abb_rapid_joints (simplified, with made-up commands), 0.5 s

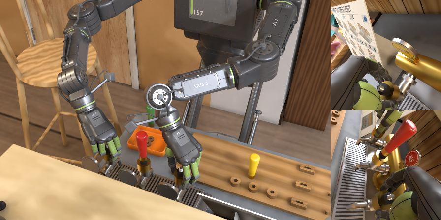R joints 80 26 -84 56 105 -57 -42, 627 -111 152, 0 1 -100, 43 90 0, 34, tips 15 22 124, 24 72 126, 7 71 126, -10 40 66, -22 39 59. L joints 82 5 -90 53 50 -99 112, 627 109 152, 0 0 -100, -43 -90 0, 34, tips 15 -23 125, 24 -71 126, 6 -72 126, -10 -40 66, -22 -39 59. Torso joints 424. Base. Camera 1284 384 985, -69 -33 -65, -42 91 -2
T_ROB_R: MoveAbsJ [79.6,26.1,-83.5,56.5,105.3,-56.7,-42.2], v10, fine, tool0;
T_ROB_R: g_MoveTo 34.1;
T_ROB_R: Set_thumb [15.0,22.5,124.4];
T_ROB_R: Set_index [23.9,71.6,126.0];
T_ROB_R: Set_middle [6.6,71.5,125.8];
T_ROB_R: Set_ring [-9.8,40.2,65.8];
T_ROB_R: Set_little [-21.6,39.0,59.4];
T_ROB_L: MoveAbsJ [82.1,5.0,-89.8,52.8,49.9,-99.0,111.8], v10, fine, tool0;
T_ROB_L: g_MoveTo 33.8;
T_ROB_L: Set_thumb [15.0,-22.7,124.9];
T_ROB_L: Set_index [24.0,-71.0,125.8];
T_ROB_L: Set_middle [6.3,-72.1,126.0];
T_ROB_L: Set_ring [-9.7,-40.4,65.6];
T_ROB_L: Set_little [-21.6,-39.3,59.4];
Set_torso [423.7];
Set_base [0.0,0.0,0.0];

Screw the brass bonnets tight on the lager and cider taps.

T_ROB_R: MoveAbsJ [79.6,26.0,-83.6,56.3,105.2,-57.0,-42.5], v10, fine, tool0;
T_ROB_R: g_MoveTo 14.8;
T_ROB_R: Set_thumb [16.9,45.1,118.6];
T_ROB_R: Set_index [22.7,57.7,122.8];
T_ROB_R: Set_middle [5.4,58.4,121.6];
T_ROB_R: Set_ring [-9.8,40.2,62.8];
T_ROB_R: Set_little [-20.6,40.0,57.4];
T_ROB_L: MoveAbsJ [82.1,4.8,-89.8,52.5,49.9,-99.2,111.9], v10, fine, tool0;
T_ROB_L: g_MoveTo 15.4;
T_ROB_L: Set_thumb [18.2,-55.9,113.5];
T_ROB_L: Set_index [21.9,-54.0,121.6];
T_ROB_L: Set_middle [5.4,-56.7,120.3];
T_ROB_L: Set_ring [-9.7,-40.4,62.6];
T_ROB_L: Set_little [-20.4,-39.3,55.9];
